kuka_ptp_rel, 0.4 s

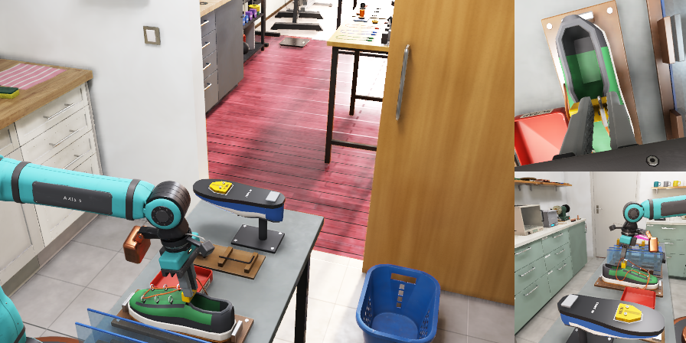R joints -24 -13 109 -3 74 -166, 522 190 992, 17 3 -99, 18 -98 0, 16. Camera 1139 -560 1851, -44 75 -50, 86 50 0

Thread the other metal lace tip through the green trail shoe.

PTP_REL {A1 0.08, A2 0.58, A3 -0.70, A4 1.06, A5 4.85, A6 -0.37}
